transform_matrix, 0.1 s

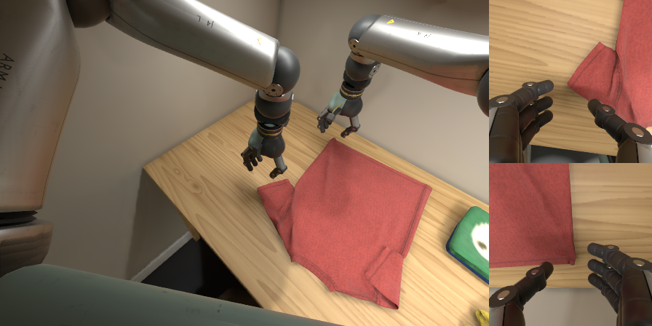R 702 -199 108, 9 -6 -99, 50 86 0, 45, tips 0 -32 145, 23 31 147, 0 30 147, -23 31 147. L 496 20 111, 0 1 -100, -50 -87 -1, 45, tips 0 32 145, 23 -30 147, 0 -31 147, -23 -31 147. Base. Head 10 52. Camera 130 12 599, 60 11 -79, 17 -99 0
right matrix: -0.859 0.504 0.090 0.702 0.501 0.864 -0.057 -0.199 -0.106 -0.004 -0.994 0.108; gripper: 0.045; thumb: 0.000 -0.032 0.145; index: 0.023 0.031 0.147; middle: 0.000 0.030 0.147; ring: -0.023 0.031 0.147
left matrix: 0.867 -0.499 0.002 0.496 -0.499 -0.866 0.014 0.020 -0.005 -0.013 -1.000 0.111; gripper: 0.045; thumb: 0.000 0.032 0.145; index: 0.023 -0.030 0.147; middle: 0.000 -0.031 0.147; ring: -0.023 -0.031 0.147
base: 0.000 0.000 0.000
head: 0.173 0.906

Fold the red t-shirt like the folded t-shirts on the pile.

right matrix: -0.860 0.504 0.085 0.706 0.501 0.864 -0.053 -0.199 -0.100 -0.003 -0.995 0.095; index: 0.023 0.030 0.147; ring: -0.023 0.030 0.147
left matrix: 0.867 -0.499 0.002 0.496 -0.499 -0.866 0.014 0.021 -0.005 -0.013 -1.000 0.097; gripper: 0.046; middle: 0.000 -0.030 0.147
